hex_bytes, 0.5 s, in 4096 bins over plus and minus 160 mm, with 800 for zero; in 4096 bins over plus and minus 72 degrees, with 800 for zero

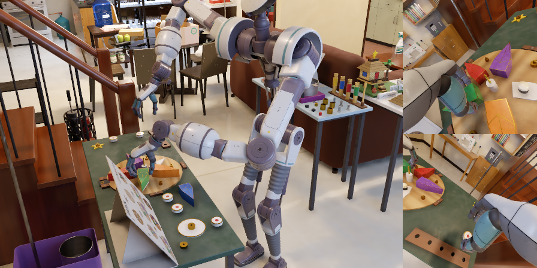R -332 855 2063, 0 100 0, -89 0 -46, 66, tips 21 15 154, 30 101 155, 6 101 154. L -305 960 1607, 0 100 -2, 100 1 6, 47, tips 21 -23 153, 30 -91 155, 6 -91 154. Camera 1819, -1 43 90, 100 3 0

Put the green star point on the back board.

8018008008008008007188008008008008008008008008007FC7FB8988037EC7F6B9A800800800800800800800800800
